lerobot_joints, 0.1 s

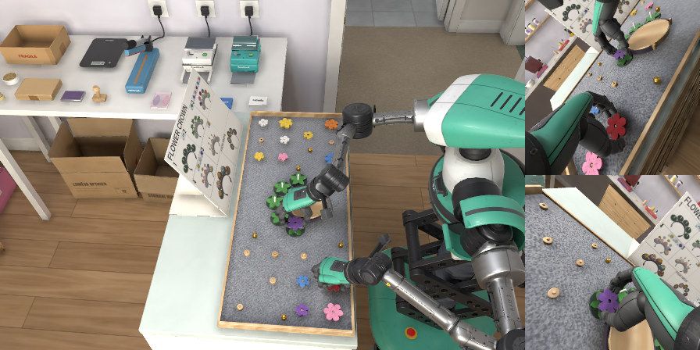R joints 92 7 -74 90 43 -96 74, 545 95 46, 0 -1 -100, 100 0 0, 39, tips 15 19 124, 24 73 125, 7 74 125, -10 42 56, -22 42 50. L joints 111 96 -96 134 84 -57 12, 430 276 28, 0 0 -100, -89 46 0, 49, tips 15 -15 124, 24 -79 125, 6 -79 126, -10 -40 66, -21 -39 60. Torso joints 178. Base. Camera 515 883 1190, 10 -64 -76, -99 -9 -5
{"right_j1.pos": 91.6, "right_j2.pos": 7.0, "right_j3.pos": -73.9, "right_j4.pos": 90.5, "right_j5.pos": 42.8, "right_j6.pos": -96.5, "right_j7.pos": 73.6, "right_grip.pos": 40, "right_thumb_x.pos": 15.1, "right_thumb_y.pos": 19.5, "right_thumb_z.pos": 124.1, "right_index_x.pos": 24.1, "right_index_y.pos": 72.8, "right_index_z.pos": 125.3, "right_middle_x.pos": 6.5, "right_middle_y.pos": 73.6, "right_middle_z.pos": 125.0, "right_ring_x.pos": -10.3, "right_ring_y.pos": 42.2, "right_ring_z.pos": 55.9, "right_little_x.pos": -22.0, "right_little_y.pos": 42.0, "right_little_z.pos": 50.5, "left_j1.pos": 111.3, "left_j2.pos": 96.2, "left_j3.pos": -95.9, "left_j4.pos": 134.0, "left_j5.pos": 84.0, "left_j6.pos": -56.7, "left_j7.pos": 12.3, "left_grip.pos": 51, "left_thumb_x.pos": 14.8, "left_thumb_y.pos": -14.8, "left_thumb_z.pos": 124.4, "left_index_x.pos": 23.8, "left_index_y.pos": -78.8, "left_index_z.pos": 125.5, "left_middle_x.pos": 6.1, "left_middle_y.pos": -79.4, "left_middle_z.pos": 125.8, "left_ring_x.pos": -9.7, "left_ring_y.pos": -40.1, "left_ring_z.pos": 66.1, "left_little_x.pos": -21.5, "left_little_y.pos": -38.6, "left_little_z.pos": 59.9, "t1.pos": 177.9, "forward.pos": 0.0, "left.pos": 0.0, "turn_left.pos": 0.0}

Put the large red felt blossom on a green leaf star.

{"right_j1.pos": 91.2, "right_j2.pos": 6.9, "right_j3.pos": -74.2, "right_j4.pos": 90.4, "right_j5.pos": 42.3, "right_j6.pos": -96.5, "right_j7.pos": 74.3, "right_grip.pos": 25, "right_thumb_x.pos": 16.1, "right_thumb_y.pos": 33.8, "right_thumb_z.pos": 121.3, "right_index_x.pos": 23.3, "right_index_y.pos": 65.8, "right_index_z.pos": 124.1, "right_middle_x.pos": 6.3, "right_middle_y.pos": 66.5, "right_middle_z.pos": 123.2, "right_ring_x.pos": -10.6, "right_ring_y.pos": 42.4, "right_ring_z.pos": 55.8, "right_little_x.pos": -21.6, "right_little_y.pos": 42.0, "right_little_z.pos": 50.3, "left_j1.pos": 111.2, "left_j2.pos": 96.3, "left_j3.pos": -96.0, "left_j4.pos": 134.1, "left_j5.pos": 83.8, "left_j6.pos": -56.6, "left_j7.pos": 12.4, "left_grip.pos": 51, "left_thumb_x.pos": 14.7, "left_thumb_y.pos": -14.9, "left_thumb_z.pos": 124.4, "left_index_x.pos": 23.8, "left_index_y.pos": -79.4, "left_index_z.pos": 125.5, "left_middle_x.pos": 6.1, "left_middle_y.pos": -79.4, "left_middle_z.pos": 125.8, "left_ring_x.pos": -9.7, "left_ring_y.pos": -40.2, "left_ring_z.pos": 66.1, "left_little_x.pos": -21.3, "left_little_y.pos": -38.6, "left_little_z.pos": 59.9, "t1.pos": 177.9, "forward.pos": 0.0, "left.pos": 0.0, "turn_left.pos": 0.0}
